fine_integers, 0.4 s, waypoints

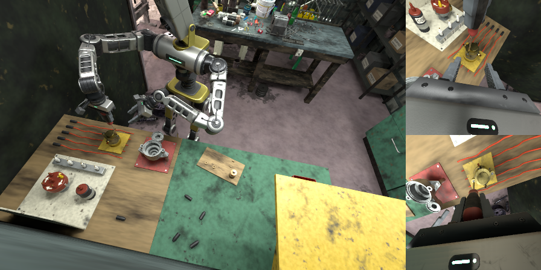R 523 -124 248, 0 0 -100, 16 -99 0, 29. L 443 -60 216, 53 -58 -61, -74 -67 0, 56. Base. Camera 835 490 996, -52 -19 -83, -47 88 9
52350,-12413,24797,-31275,-2486,44,2923,44316,-5961,21645,23241,-10275,11416,5553,0,0,0

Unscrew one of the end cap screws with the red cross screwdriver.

52306,-12222,23921,-31271,-2485,48,1923,44309,-5947,21665,23240,-10280,11416,5553,0,1,-3
